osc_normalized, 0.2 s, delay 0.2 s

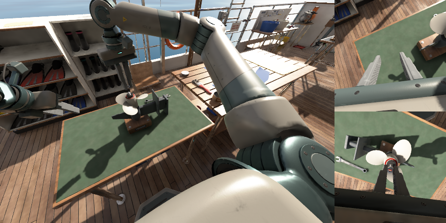R 609 -99 294, -1 0 -100, -19 98 0, 16. L 613 168 251, 50 -17 -85, -32 -95 0, 54. Base. Camera 125 -38 600, 59 -34 -73, -50 -87 0

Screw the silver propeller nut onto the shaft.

[-0.002, 0.000, -0.005, 0.000, 0.000, 0.000, 0.91, -0.001, -0.002, 0.001, 0.000, 0.000, 0.000, 0.16, 0.000, 0.000, 0.000]
